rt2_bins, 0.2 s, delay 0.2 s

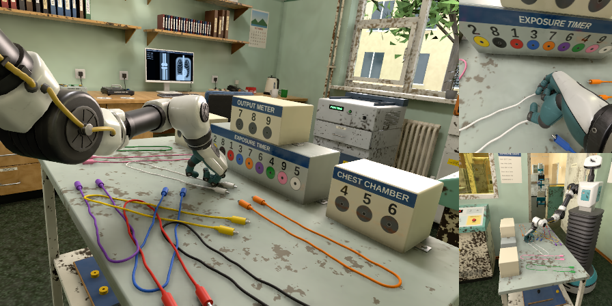R 647 -247 805, 20 43 -88, 52 -81 -28, 10, tips 17 29 107, 17 65 108, 6 43 74, -10 40 66, -22 39 59. Base. Camera -92 -519 1109, 93 25 -27, 28 -96 8

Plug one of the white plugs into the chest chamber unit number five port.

0 124 139 128 130 127 128 226 128 128 128 127 129 128 128 128 128 128 128 128 128 128 128 128 128 128
